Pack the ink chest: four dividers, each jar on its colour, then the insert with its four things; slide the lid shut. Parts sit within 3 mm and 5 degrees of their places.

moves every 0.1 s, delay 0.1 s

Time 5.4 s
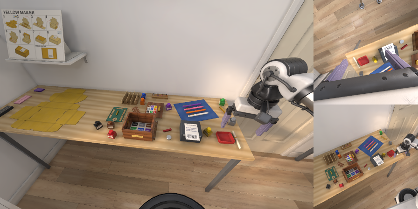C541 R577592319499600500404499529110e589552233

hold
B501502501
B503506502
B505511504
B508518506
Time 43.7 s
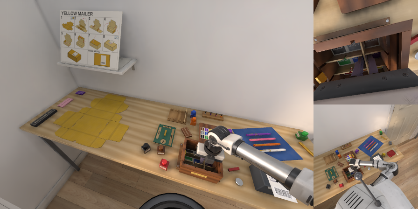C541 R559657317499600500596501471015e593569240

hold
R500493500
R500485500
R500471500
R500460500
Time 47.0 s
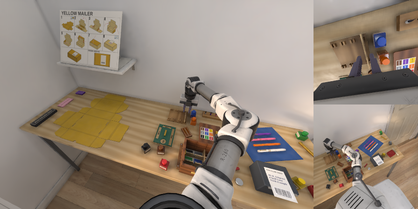C541 R552648400499600500596501471024e565575313

R499520499
R500517499
R500513500
R500509500
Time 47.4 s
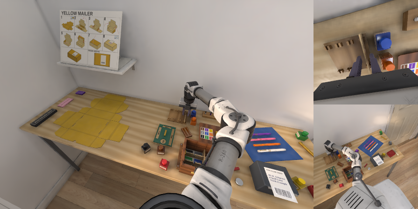C541 R551655400499600500596501471024e564579313

R500505500
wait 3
R500500500500500500476
hold
hold
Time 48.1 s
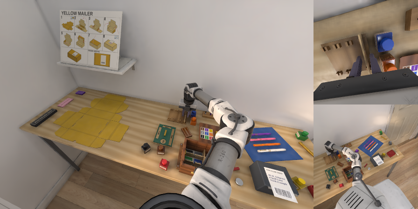C541 R551657400499600500596501471024e564580313

hold
hold
hold
hold
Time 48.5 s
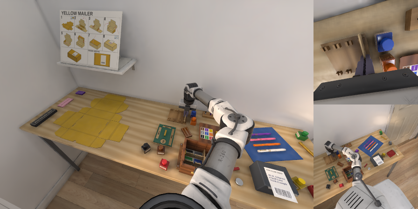C541 R551657400499600500596501471003e564580313

hold
R500494500
R500485500
R500471500
R500460499
R500450494
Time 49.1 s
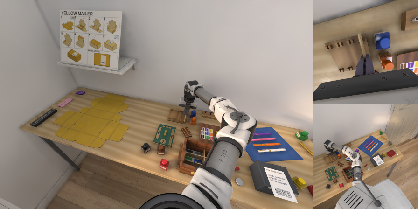C541 R551649400499600500596501471003e565575312

R499446487
R498453472
R498466458
R498483445
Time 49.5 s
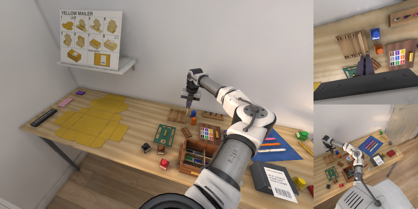C541 R551630392500600501596500471003e572563302

R497493438
R497500435
R497501435499500500500
R497502435e521493448
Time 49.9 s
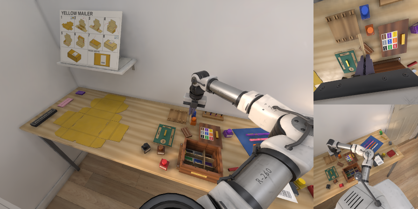C541 R550626367500600501596500471003e584557282

R497501434
R497501435
R497502436
R496503443
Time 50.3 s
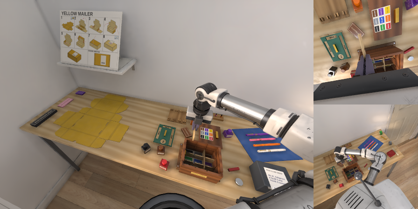C541 R548627341501600501596500471003e589554260

R497505452
R498509464
R499512474
R499513486
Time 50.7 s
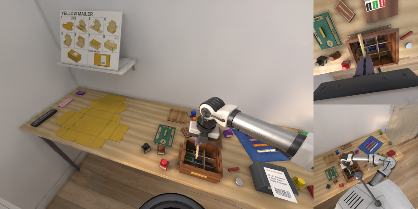C541 R547628324500600500596500471003e590553247

R500512494
R500508499
hold
hold
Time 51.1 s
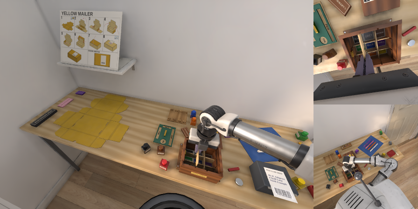C541 R547633320500600500596500471003e591555245

hold
hold
R500502501
R500504501
R500505500
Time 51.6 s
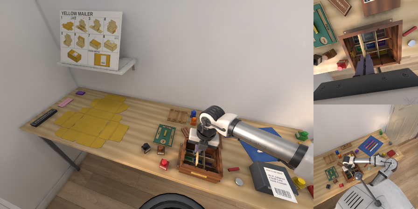C541 R547634320500600500596500471003e591555245

R500505500
R500505500
R500505500
R500505500
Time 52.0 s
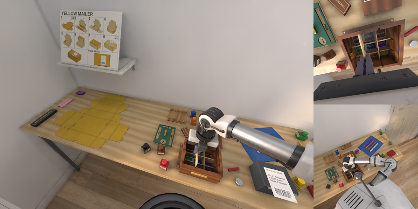C541 R547636320500600500596500471003e591556245

R500505500
R500505500
R500504500
R500504500
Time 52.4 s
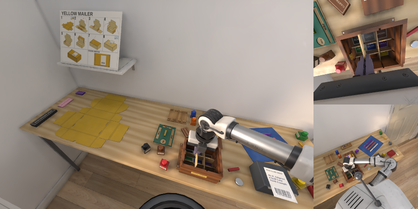C541 R547638320500600500596500471003e591557246

hold
hold
R500500500
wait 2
R500505500500500501500
R500510500
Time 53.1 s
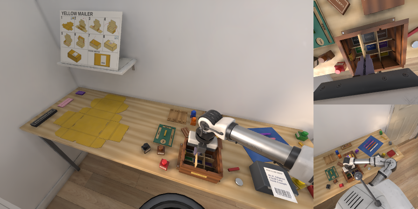C541 R547639320500600500596500471003e592558246

R500515500
R500517500
R500518500
R500518500
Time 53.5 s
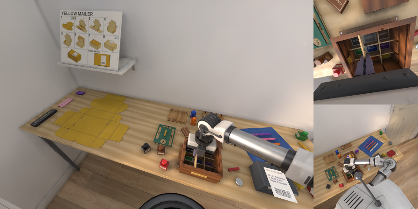C541 R547644320499600500596501471003e592560247

R499518500
R500518500
R500518500e502514503
R500517500
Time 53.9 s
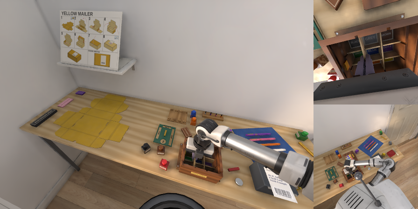C541 R547652320499600500596501471003e593566249

R500512500
R500508500
hold
hold
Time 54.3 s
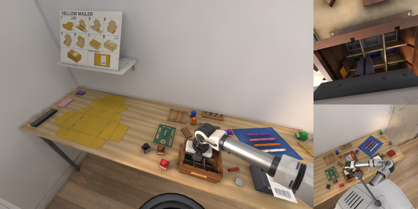C541 R547657320499600500596501471003e593569250

hold
hold
R500500500
hold
hold
hold
R500500500500500500512
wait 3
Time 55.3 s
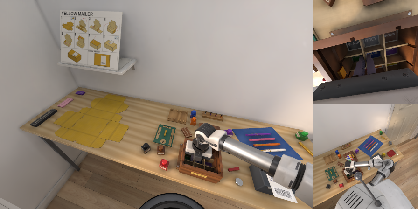C541 R547657320499600500596501471015e593568250

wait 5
R499500501
hold
hold
hold
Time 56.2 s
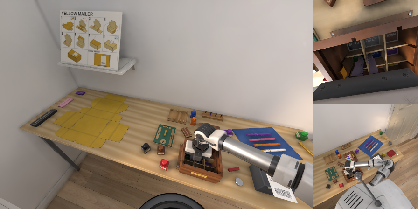C541 R547657321499600500596501471015e593569250

R500495500
R500487500
R500472500
R500460500
R501456500
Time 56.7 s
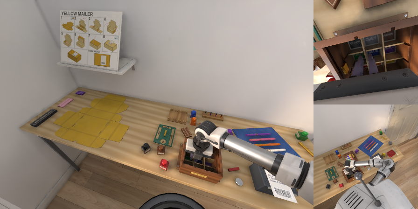C541 R547649321500600500596501471015e593562248

R505459499500501500500
R518467496500505500500
R534476492500509500527
R550487489500512500500
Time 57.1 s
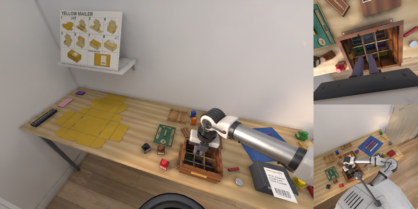C541 R551634319500600500594500467015e591555239

R560494487499514500500
R564499485499516500500
R565500485500516500500e496507471
R565501485500516500500
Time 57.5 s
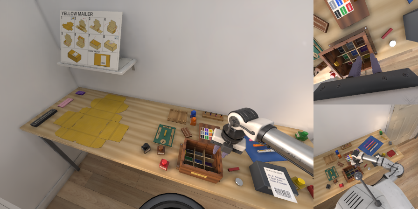C541 R575631314499600500586501448041e589556226

R565500485500516499500
R565500485500516499500
R565500486500516499500
R565500485499516499500
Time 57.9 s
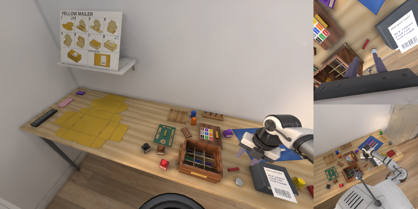C541 R602631308499600500572501430042e588558220

R565500486500516499500
R565500486500516499500
R564500486500516499500
R564500486500516499500
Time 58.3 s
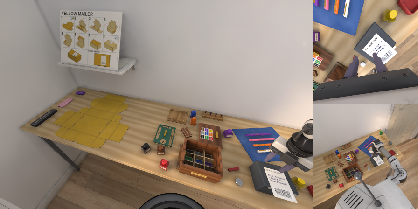C541 R629631301499600500554500416042e589561223

R561502487500515499500
R552507489500513499500
R540512492500510499500
R528518495500507499500
